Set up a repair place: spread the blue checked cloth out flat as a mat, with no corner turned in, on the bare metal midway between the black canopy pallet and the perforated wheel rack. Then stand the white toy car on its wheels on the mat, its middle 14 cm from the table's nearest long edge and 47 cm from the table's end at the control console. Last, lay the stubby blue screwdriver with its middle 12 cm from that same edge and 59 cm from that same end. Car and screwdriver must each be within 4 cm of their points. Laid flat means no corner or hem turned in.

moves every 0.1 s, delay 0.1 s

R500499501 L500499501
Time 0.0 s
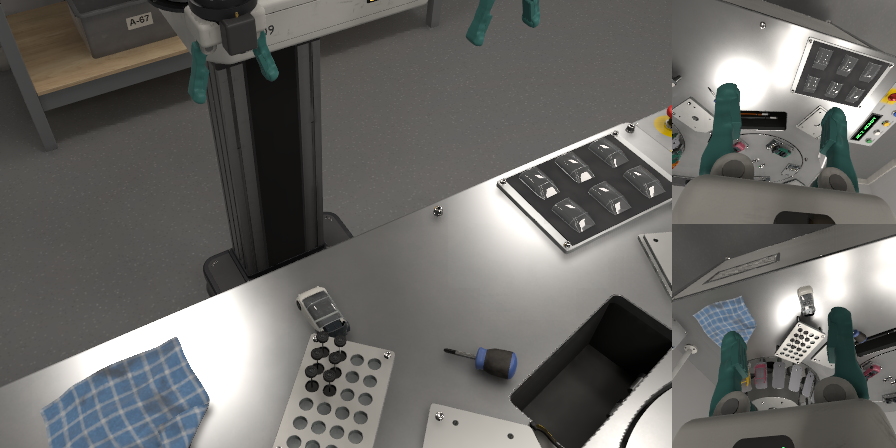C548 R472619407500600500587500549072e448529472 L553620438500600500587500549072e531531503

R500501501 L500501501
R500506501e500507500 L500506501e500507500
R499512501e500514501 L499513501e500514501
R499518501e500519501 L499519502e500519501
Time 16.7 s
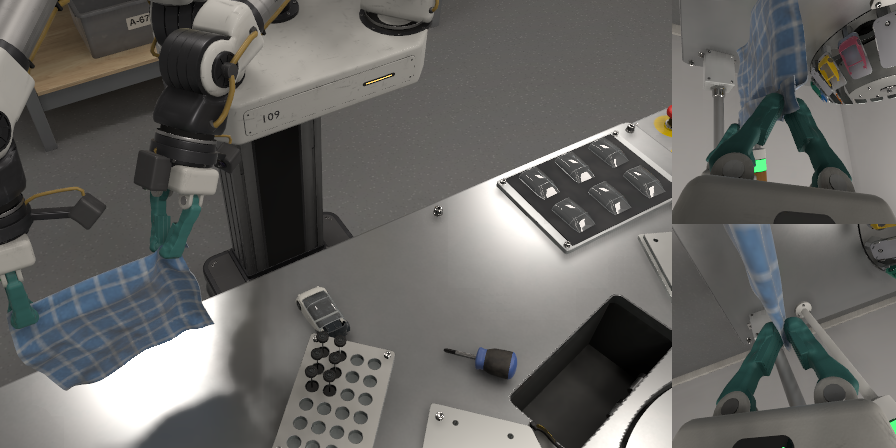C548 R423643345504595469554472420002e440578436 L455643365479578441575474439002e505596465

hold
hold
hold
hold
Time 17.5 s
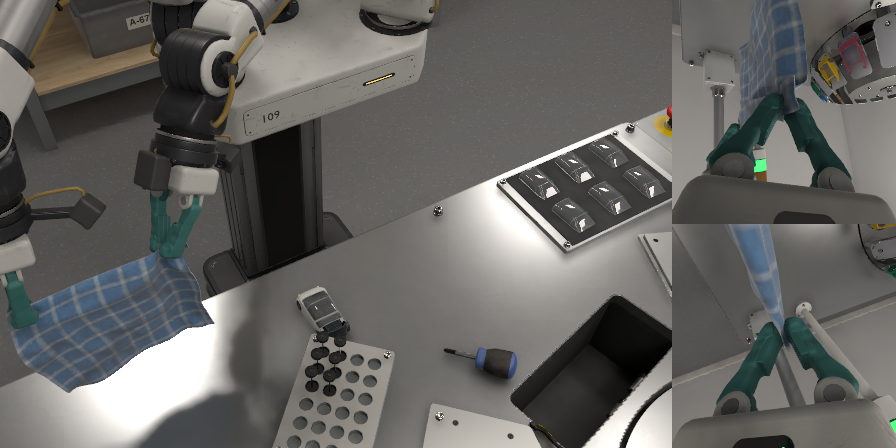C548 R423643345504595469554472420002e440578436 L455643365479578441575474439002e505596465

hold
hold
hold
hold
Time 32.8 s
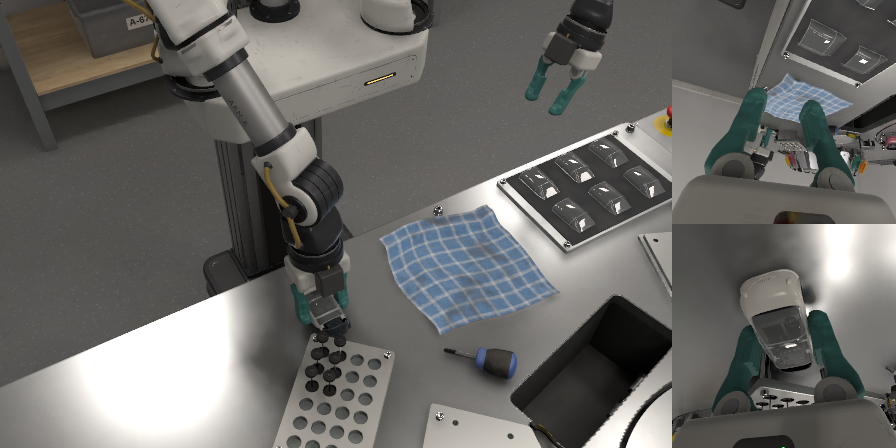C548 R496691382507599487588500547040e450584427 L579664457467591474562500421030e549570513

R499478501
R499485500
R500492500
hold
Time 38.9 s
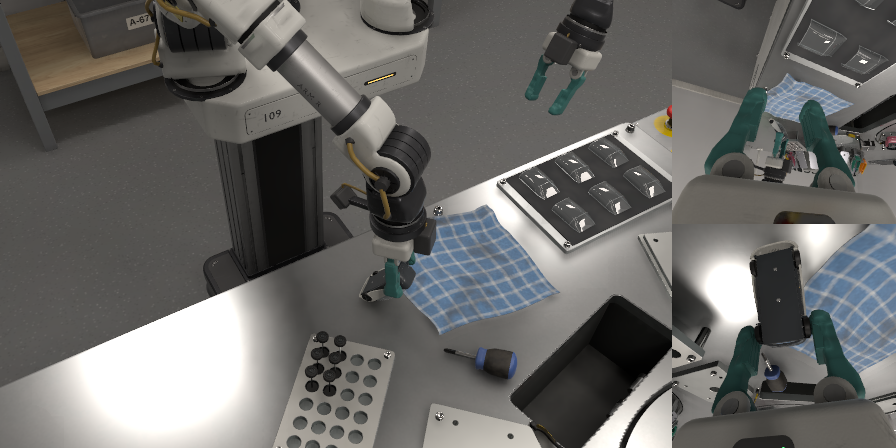C548 R522682390509600497535500594043e460587425 L579664457467590474562500421030e549570513

hold
hold
hold
hold
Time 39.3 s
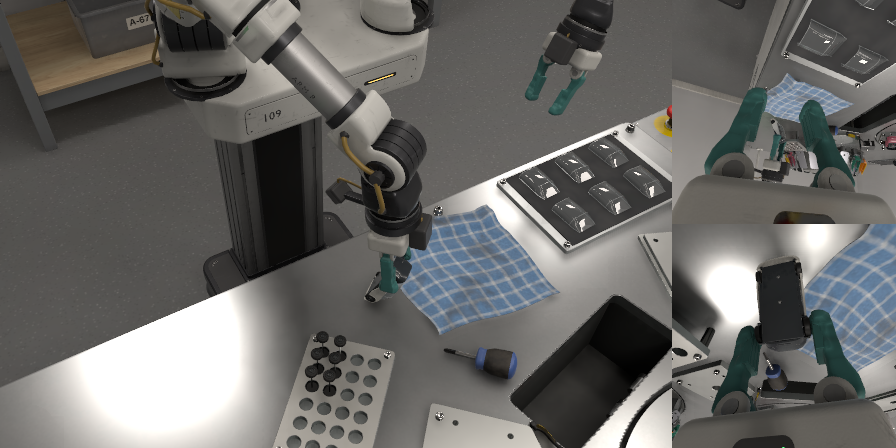C548 R521681390508600497535500594043e459587425 L579664457467590474562500421030e549570513

R493498503
R487497505
R483497507
R481497508
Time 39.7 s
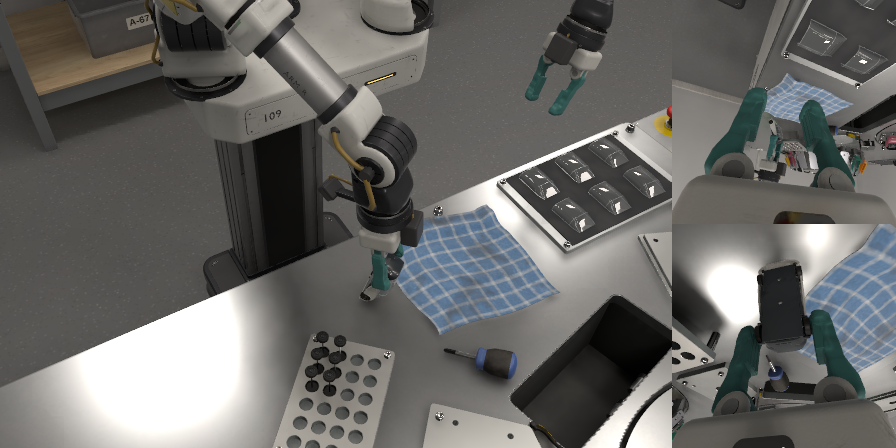C548 R517681391509600497535500594043e457584427 L579664457467590474562500421030e549570513

R479498509
R479499509
R479501508
R479503508
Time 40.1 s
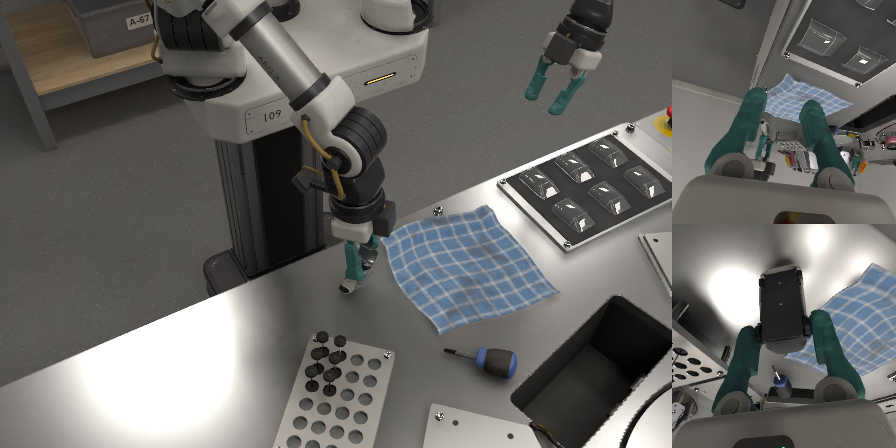C548 R508680395509600497535500594043e452580432 L579664457467590474562500421030e549570513

R479506508
R480509508
R482512507
R484513506
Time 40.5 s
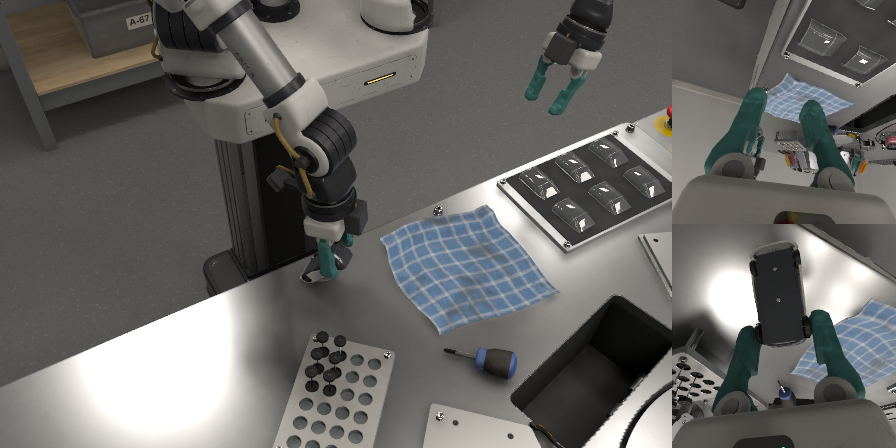C548 R500685398509600497535500594043e449579434 L579664457467590474562500421030e549570513

R490508504
hold
hold
R500499501
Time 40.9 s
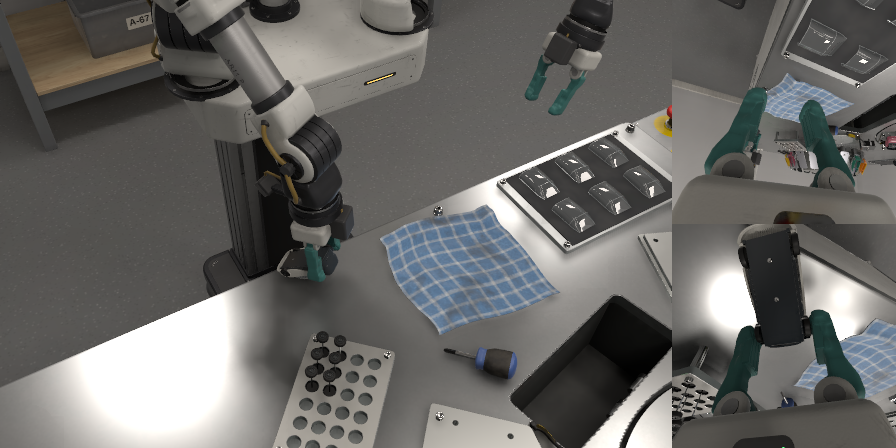C548 R497687399509600497535500594043e449579433 L579664457467591474562500421030e549570513

hold
hold
R504493499500496498500 L494500493498501503503
R509486497500492496500 L488500484496501506508
R515478495500488494500 L483501474494502510500
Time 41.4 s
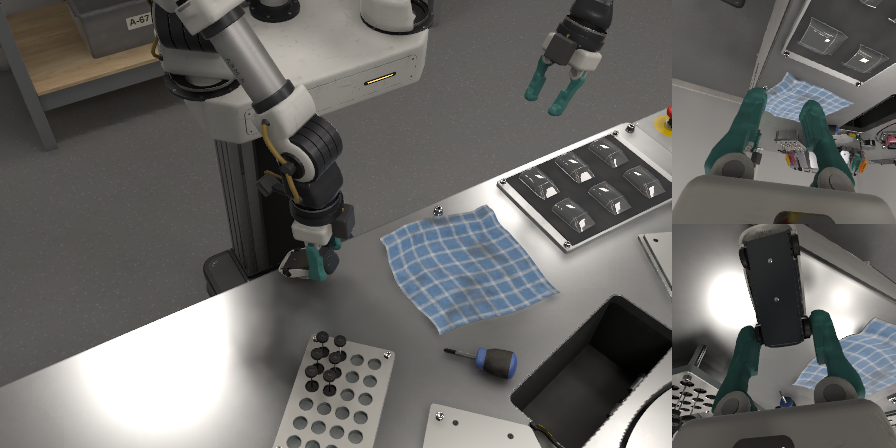C548 R498686399510599497533500594043e448579434 L578664456465590473561500421030e550571513

R519474494501486492500 L479502466491502512506e530514499
R522474495501484491500e485506494 L477502463490503513500
R525474496501483491500e487508491 L476501463490503514505
R526476498501484491500e491509489 L475500462490502515500
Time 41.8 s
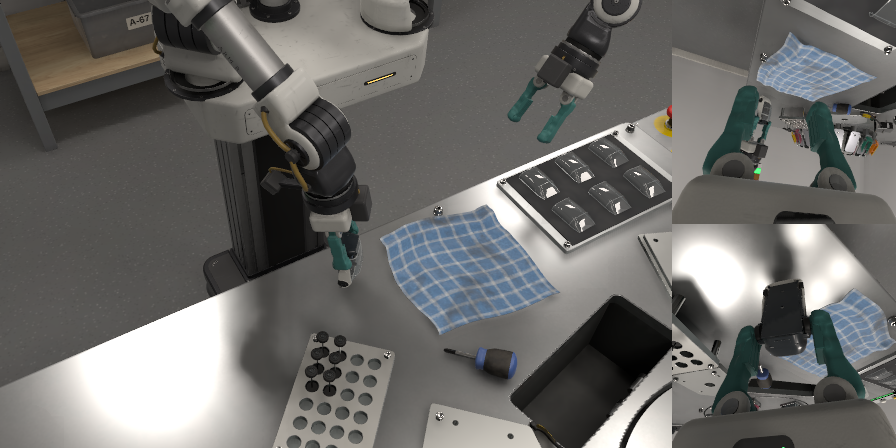C548 R507674396521598502510496599043e442580432 L569665440447577464558501418048e565578511

R528478499501484491500 L475500462490502515505
R530480501500483490500 L475501463490503514500
R532482502500483490500 L476501462490503514506
R532483503501484491500 L476501462490502514500e528538483
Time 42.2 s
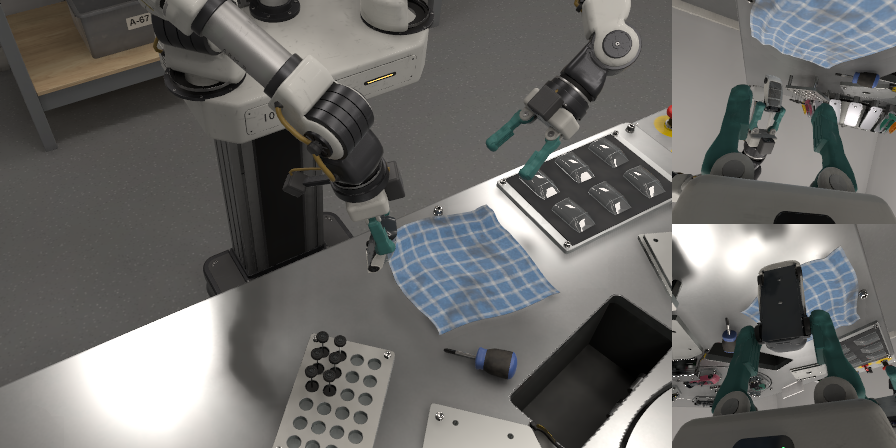C548 R520665396533594509484496599043e441585427 L559666423431558458554502416058e578590505

R533483503501484491500 L476501463490502514505e526543484
R532483503501484491500 L477500465490502514500
R530484504501485491500 L478500466490502513500
R523488503500488493500e515506493 L483500473492501510500
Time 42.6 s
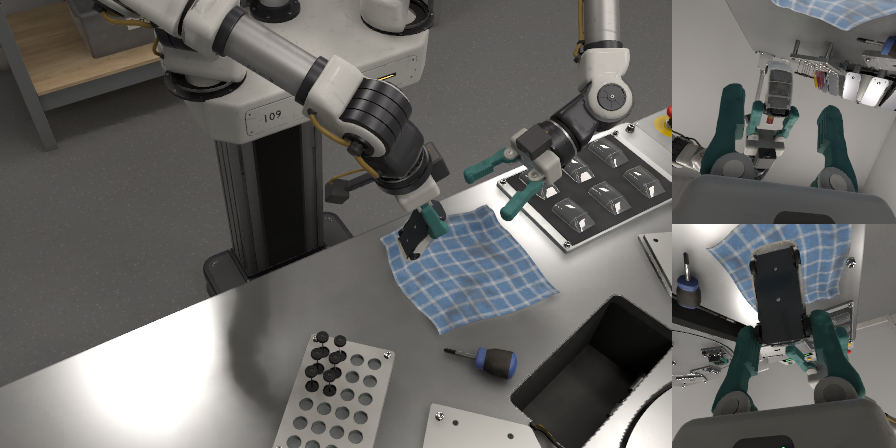C548 R534658397541589520461498592043e445592420 L549666407419536454550501413065e586608496

R516491503500492495500e517496502 L488500482495500507500e506525488
R508494502500496497500e512495504 L494499492497500504500
Re505499501 L498499499
hold
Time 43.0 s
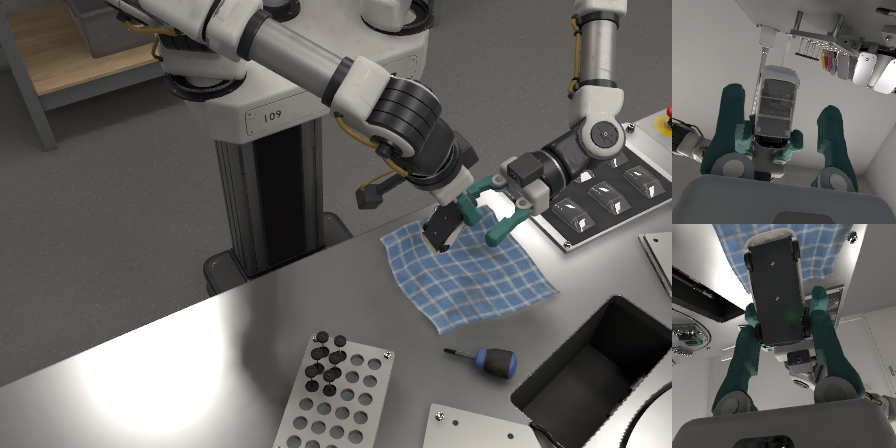C548 R540655397544587525451500587043e450591420 L545667400415526453548500413065e588615493

hold
hold
hold
hold
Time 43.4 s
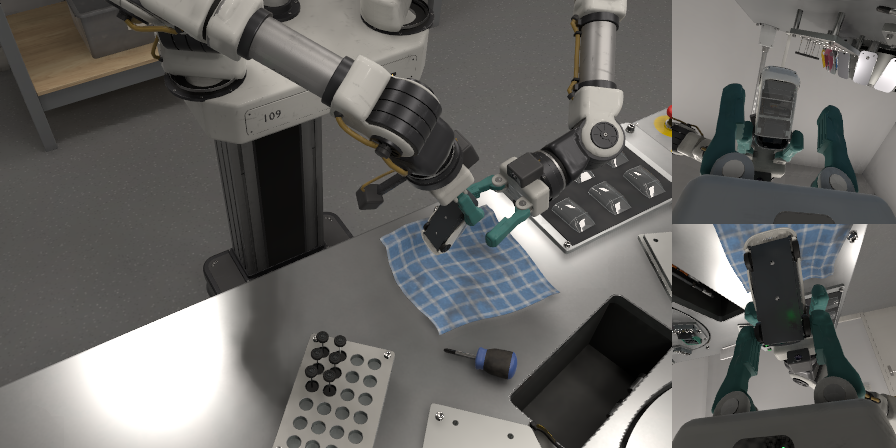C548 R540655397544586525451500587043e450591420 L545667400416526453549500413065e588615493

hold
hold
hold
hold
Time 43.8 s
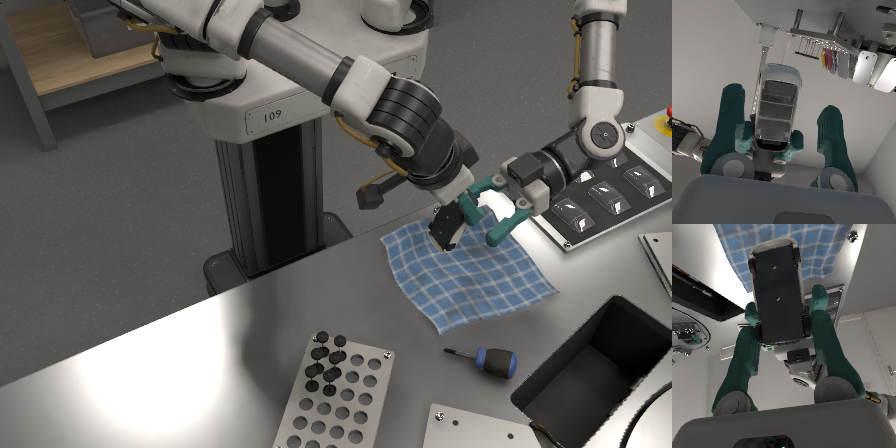C548 R540655397544586525451500587043e450591420 L545667400416526453549500413065e588615493

hold
hold
hold
hold
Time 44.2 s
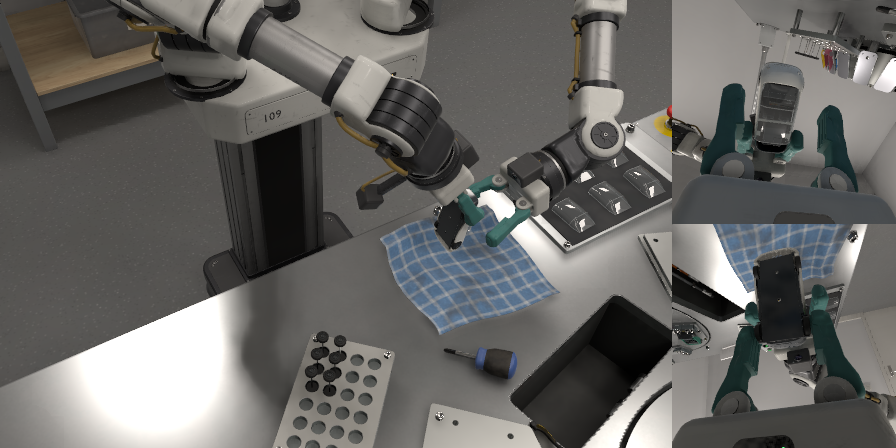C548 R540655397544586525451500587043e450591420 L545667400416526453549500413065e588615493

L498499500
L492501497499501502500
L486502494497502505497
L482503493497502505500
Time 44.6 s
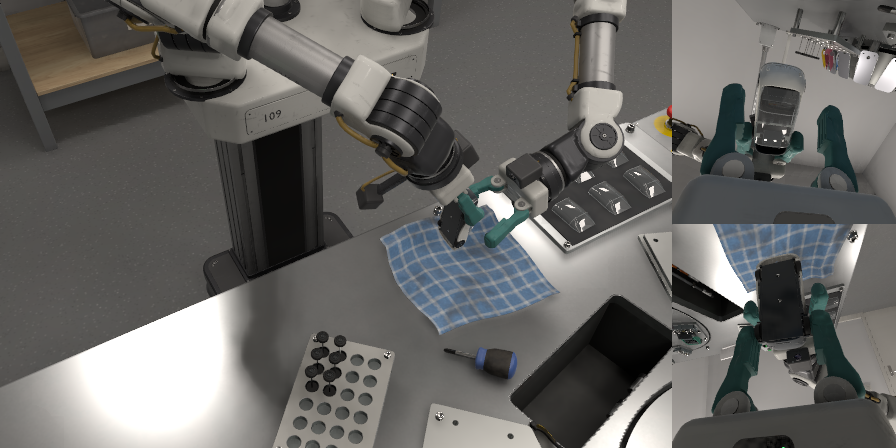C548 R540655397544586525451500587043e450591420 L543667399415523453548500412065e588618491

L482503492499501502496
L483503493
L485502494500500500500
L490501497
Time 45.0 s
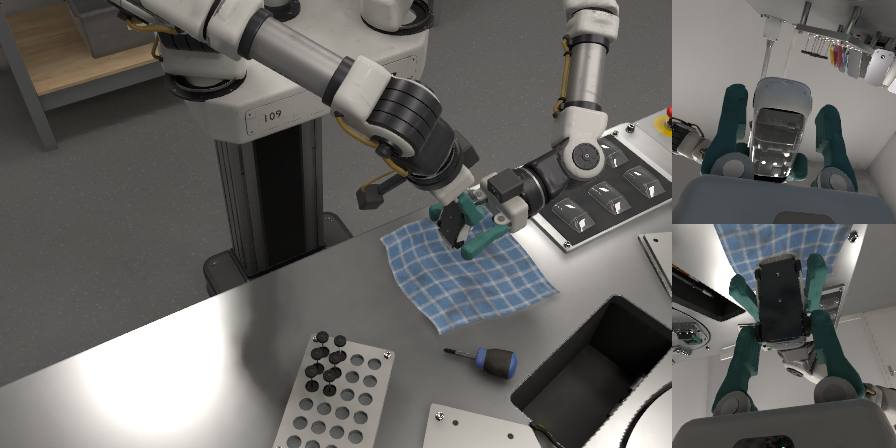C548 R540655397544586525451500587043e450591420 L536669395413520455546500411061e587621487

hold
L499499501
L500499501500500500481
hold
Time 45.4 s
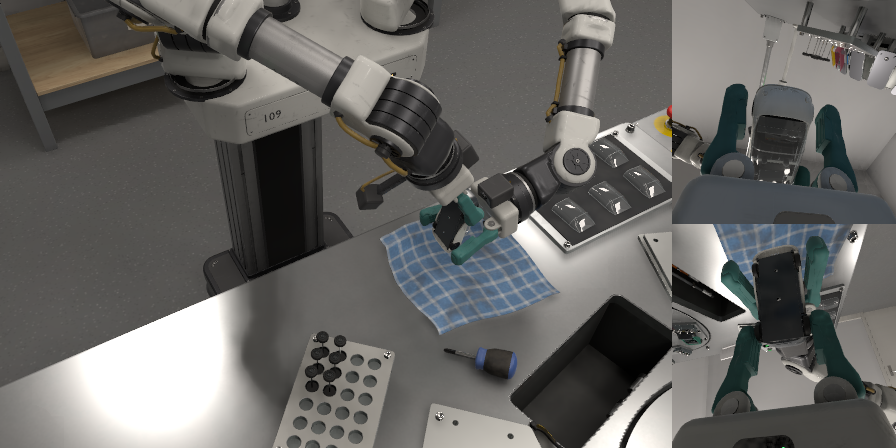C548 R540655397544586525451500587043e450591420 L534669394413519455546500411061e587621487

L499499501
hold
hold
hold
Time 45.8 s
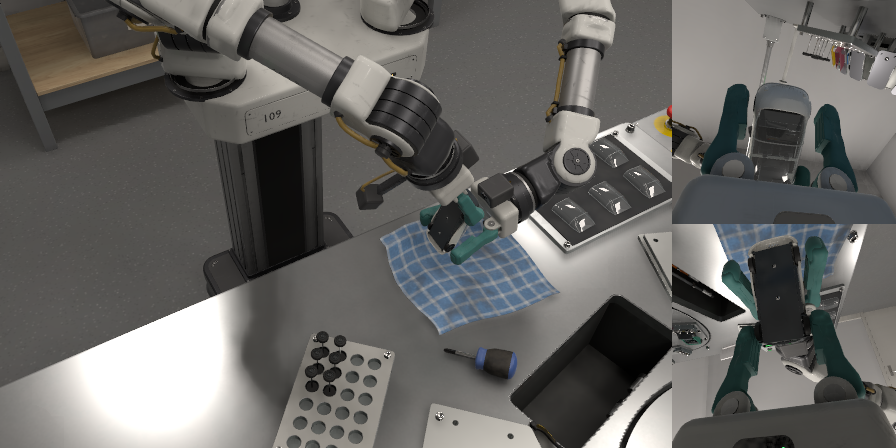C548 R540655397544586524451500587043e450591420 L534669394413519455546500411043e587621487

L500499500500500500497
hold
hold
R498504502500500501500 L504504502502500496500
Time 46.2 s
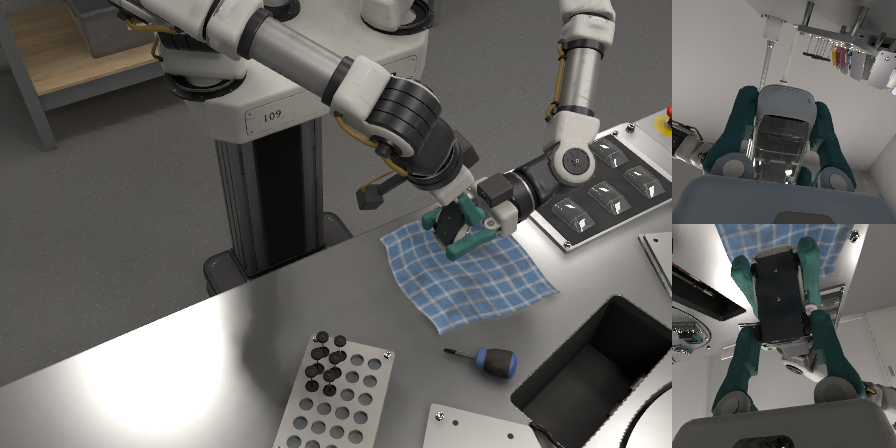C548 R540655397544586524451501587043e450591420 L534669394413519455546500411043e587621487

R497508501499500502500 L508509505504500492500
R497513501499500502500 L510513506506500488500
R496516501499500503500 L512515507507500486500
R496519500499500503500 L513516507508500484500
